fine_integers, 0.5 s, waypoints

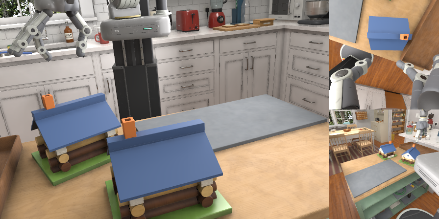R 543 -133 297, 4 -5 -100, 59 -80 7, 69, tips 0 -47 176, 30 125 156, 0 45 178, -30 125 157. Base. Camera 1346 147 410, -93 -1 -36, 2 100 -7
54285,-13253,29652,29263,9623,421,6888,0,-4725,17589,3034,12471,15645,0,4493,17792,-3034,12472,15676,0,0,0

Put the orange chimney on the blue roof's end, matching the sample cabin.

54189,-13170,29563,29300,9621,295,6960,0,-4766,17592,3034,12397,15680,0,4528,17796,-3034,12481,15667,15,1,6
